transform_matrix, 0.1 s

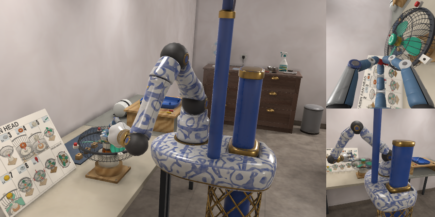R 322 274 250, 70 -70 -15, 4 24 -97, 11, tips 0 -13 146, 12 6 146, -12 7 146. Base. Camera -201 1334 682, 28 -92 -28, -95 -30 4
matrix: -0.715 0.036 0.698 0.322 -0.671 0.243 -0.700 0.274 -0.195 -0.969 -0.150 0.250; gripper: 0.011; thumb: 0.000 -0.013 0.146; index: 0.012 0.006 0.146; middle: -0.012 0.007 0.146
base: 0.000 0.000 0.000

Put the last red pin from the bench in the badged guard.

matrix: -0.714 -0.010 0.700 0.290 -0.700 0.019 -0.714 0.253 -0.007 -1.000 -0.021 0.234; gripper: 0.000; thumb: 0.000 -0.006 0.143; index: 0.003 0.002 0.142; middle: -0.003 0.002 0.142
